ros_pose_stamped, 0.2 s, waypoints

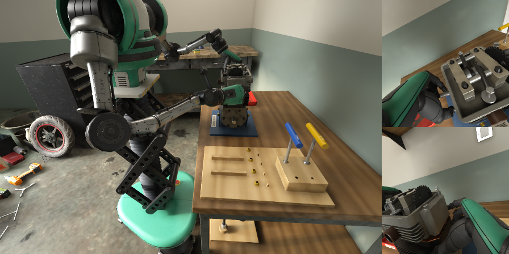R 422 27 951, 19 85 -49, 96 -5 29, 72, tips 15 -13 123, 16 105 123, 6 44 74, -10 40 64, -22 39 58. L 426 186 979, -5 -24 -97, -100 2 4, 22, tips 15 -21 124, 15 -73 125, 6 -43 74, -10 -40 66, -22 -39 60. Base. Camera 313 -736 1242, -11 85 -51, 99 9 -6
right_pose: {position: {x: 0.4218, y: 0.0272, z: 0.9507}, orientation: {x: -0.575, y: -0.645, z: -0.441, w: 0.243}}
right_gripper: {position: 0.0720}
right_thumb: {thumb_x: 0.0155, thumb_y: -0.0125, thumb_z: 0.1229}
right_index: {index_x: 0.0156, index_y: 0.1054, index_z: 0.1232}
right_middle: {middle_x: 0.0062, middle_y: 0.0436, middle_z: 0.0741}
right_ring: {ring_x: -0.0095, ring_y: 0.0402, ring_z: 0.0641}
right_little: {little_x: -0.0216, little_y: 0.0395, little_z: 0.0577}
left_pose: {position: {x: 0.4258, y: 0.1856, z: 0.9786}, orientation: {x: 0.698, y: -0.706, z: 0.069, w: 0.102}}
left_gripper: {position: 0.0220}
left_thumb: {thumb_x: 0.0152, thumb_y: -0.0210, thumb_z: 0.1244}
left_index: {index_x: 0.0149, index_y: -0.0728, index_z: 0.1250}
left_middle: {middle_x: 0.0062, middle_y: -0.0433, middle_z: 0.0742}
left_ring: {ring_x: -0.0098, ring_y: -0.0401, ring_z: 0.0660}
left_little: {little_x: -0.0216, little_y: -0.0388, little_z: 0.0596}
base: {forward: 0.0000, left: 0.0000, turn_left: 0.000}

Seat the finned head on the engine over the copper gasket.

right_pose: {position: {x: 0.4219, y: 0.0243, z: 0.9524}, orientation: {x: -0.575, y: -0.645, z: -0.441, w: 0.243}}
right_gripper: {position: 0.0722}
right_thumb: {thumb_x: 0.0150, thumb_y: -0.0133, thumb_z: 0.1225}
right_index: {index_x: 0.0151, index_y: 0.1064, index_z: 0.1234}
right_middle: {middle_x: 0.0062, middle_y: 0.0439, middle_z: 0.0742}
right_ring: {ring_x: -0.0096, ring_y: 0.0402, ring_z: 0.0653}
right_little: {little_x: -0.0216, little_y: 0.0395, little_z: 0.0597}
left_pose: {position: {x: 0.4257, y: 0.1851, z: 0.9783}, orientation: {x: 0.698, y: -0.706, z: 0.069, w: 0.102}}
left_gripper: {position: 0.0225}
left_thumb: {thumb_x: 0.0154, thumb_y: -0.0209, thumb_z: 0.1244}
left_index: {index_x: 0.0147, index_y: -0.0727, index_z: 0.1250}
left_middle: {middle_x: 0.0062, middle_y: -0.0443, middle_z: 0.0742}
left_ring: {ring_x: -0.0098, ring_y: -0.0401, ring_z: 0.0661}
left_little: {little_x: -0.0214, little_y: -0.0389, little_z: 0.0597}
base: {forward: 0.0001, left: 0.0000, turn_left: 0.000}
